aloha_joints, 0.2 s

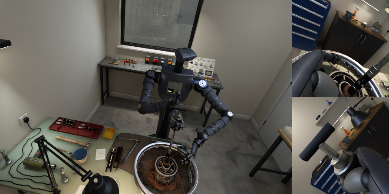R joints 60 2 -44 95 -11 -69 132, 692 57 547, 70 71 -9, 71 -71 -2, 0, tips 16 52 117, 20 57 125, 5 37 119, -12 45 120, -26 65 109. L joints 51 49 -74 95 19 -12 121, 631 111 235, 23 -87 -43, -97 -25 -1, 96, tips 15 12 123, 23 -105 124, 6 -106 126, -10 -40 68, -21 -39 63. Torso joints 776. Base. Camera 1415 -89 1157, -84 -10 -54, -18 98 11
[0.899, 0.852, -1.287, 1.650, 0.334, -0.215, 2.113, 1.00, 0.015, 0.012, 0.123, 0.023, -0.105, 0.124, 0.006, -0.106, 0.126, -0.010, -0.040, 0.068, -0.021, -0.039, 0.063, 1.039, 0.037, -0.767, 1.652, -0.191, -1.206, 2.297, 0.00, 0.016, 0.052, 0.117, 0.020, 0.057, 0.125, 0.005, 0.037, 0.119, -0.012, 0.045, 0.120, -0.026, 0.065, 0.109, 0.776, 0.000, 0.000, 0.000]

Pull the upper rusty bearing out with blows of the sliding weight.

[0.892, 0.855, -1.280, 1.659, 0.328, -0.219, 2.114, 1.00, 0.015, 0.010, 0.124, 0.023, -0.103, 0.125, 0.006, -0.104, 0.126, -0.010, -0.040, 0.066, -0.021, -0.039, 0.061, 1.052, 0.035, -0.764, 1.659, -0.169, -1.237, 2.273, 0.00, 0.021, 0.078, 0.098, 0.020, 0.034, 0.113, 0.005, 0.037, 0.118, -0.011, 0.043, 0.119, -0.028, 0.062, 0.108, 0.777, 0.000, 0.000, 0.000]
